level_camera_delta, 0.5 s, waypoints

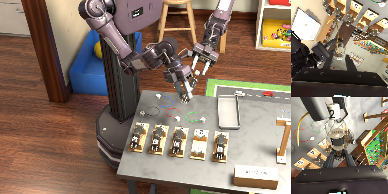R 94 1182 1264, 31 87 -39, 67 -49 -56, 34. L 150 1145 1367, -36 13 -92, 87 42 -28, 38. Camera 1383, -4 68 73, 100 5 0

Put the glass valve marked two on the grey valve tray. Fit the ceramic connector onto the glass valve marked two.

R500500500500500500466 L569476630500500500500
